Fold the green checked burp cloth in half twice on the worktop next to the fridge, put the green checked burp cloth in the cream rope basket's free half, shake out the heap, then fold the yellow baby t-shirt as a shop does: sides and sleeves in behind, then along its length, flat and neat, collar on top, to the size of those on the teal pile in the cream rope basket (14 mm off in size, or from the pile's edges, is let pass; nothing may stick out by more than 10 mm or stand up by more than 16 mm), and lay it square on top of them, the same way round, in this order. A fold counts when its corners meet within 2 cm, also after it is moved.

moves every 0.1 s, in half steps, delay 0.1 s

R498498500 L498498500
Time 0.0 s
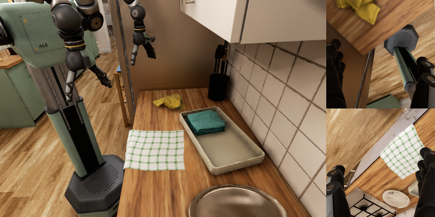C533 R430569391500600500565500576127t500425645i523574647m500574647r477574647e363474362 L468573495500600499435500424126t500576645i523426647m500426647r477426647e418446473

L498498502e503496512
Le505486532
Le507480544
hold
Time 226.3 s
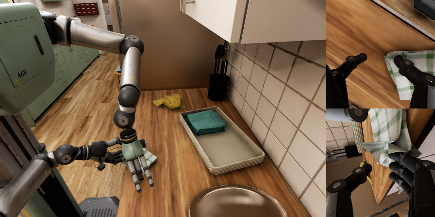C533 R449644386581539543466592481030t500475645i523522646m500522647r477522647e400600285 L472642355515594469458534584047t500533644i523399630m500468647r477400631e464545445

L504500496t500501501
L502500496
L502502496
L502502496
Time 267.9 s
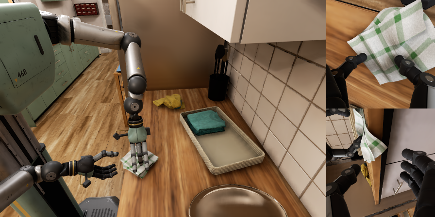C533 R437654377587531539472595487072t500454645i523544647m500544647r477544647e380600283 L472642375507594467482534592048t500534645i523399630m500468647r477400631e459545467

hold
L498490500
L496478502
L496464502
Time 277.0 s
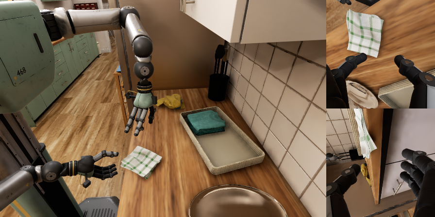C533 R437654377587531539472595487072t500454645i523544647m500544647r477544647e380599284 L479612399498599484548516586048t500534645i523399630m500468647r477399631e458518476

L513492581506508495500
L511494565506506497500
L507498548504504498500
L503498528502504498500
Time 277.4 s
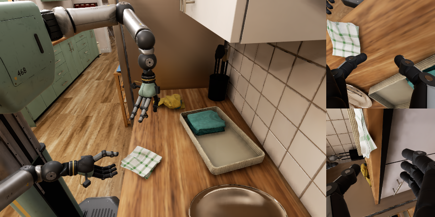C533 R437654377587531539472595487072t500454645i523544647m500544647r477544647e380599284 L483610417500599488554510583048t500534645i523399630m500468647r477399631e451514486

L501498512502502500500
hold
hold
hold
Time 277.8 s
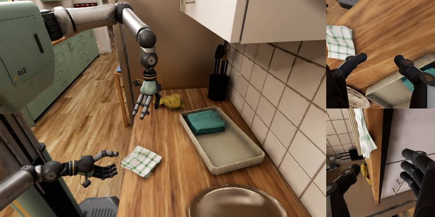C533 R437654377587531539472595487072t500454645i523544647m500544647r477544647e380599284 L484610421500599489556509583048t500534645i523399630m500468647r477399631e450514489

R500498498t500498500i500502500m500502500r500503500
R504498496502502500500t500494500i500506500m500506500r500506500
R509500493502504500500t500491500i500509500m500509500r500509500
R515500492500506500500t500489500i500511500m500511500r500511500
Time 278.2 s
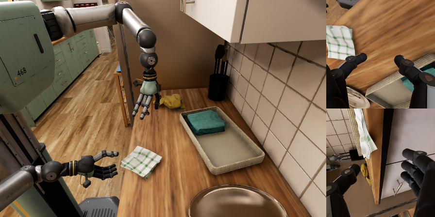C533 R438654376587530539472595488076t500453645i523546647m500546647r477546647e380599284 L484610421500599489556509583048t500534645i523399630m500468647r477399631e450514488

R521500490500506500500t500491500m500509500r500509500
R523500489500508500500
R525502489500508500500
R525502491500508500500m500501499
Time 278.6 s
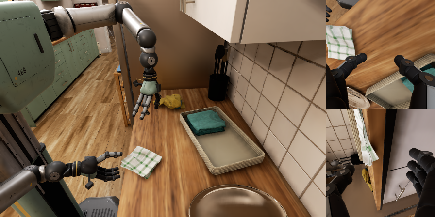C533 R442654374589530534472595489097t500443646i523556647m500557647r477557647e380600285 L484610421500599489556509583048t500534645i523399630m500468647r477399631e450514488

R527502493500508500500
R527504493500508500500
R528508495
R528514495500502500500
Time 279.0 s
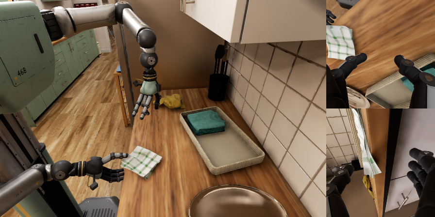C533 R448655373591531529471595491098t500442645i523557647m500557646r477557647e381601287 L484610421500599489556509583048t500534645i523399630m500468647r477399631e450514488

R522516498
R518518498
R512512499
R506508499
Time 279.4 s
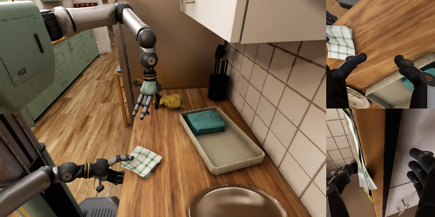C533 R454659372591531528471595491099t500441645i523557647m500557646r477557647e384601288 L484610421500599489556509583048t500534645i523399630m500468647r477399631e450514488

R502504500
hold
hold
hold
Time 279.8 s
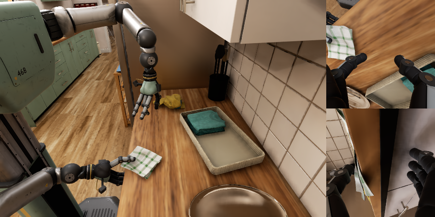C533 R455660372591531528471595491099t500441645i523557647m500557646r477557647e384601289 L484610421500599489556509583048t500534645i523399630m500468647r477399631e450514488

hold
hold
R498498498
R498498496
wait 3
R498500500
R498504500
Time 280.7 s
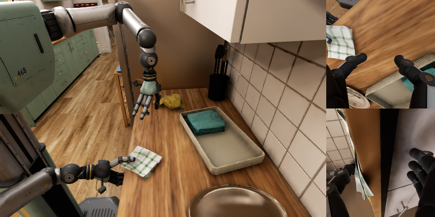C533 R455660372591531528471595491099t500441645i523557647m500557646r477557647e384601288 L484610421500599489556509583048t500534645i523399630m500468647r477399631e450514488

R498506500
R498506498
R498504498
R498506500
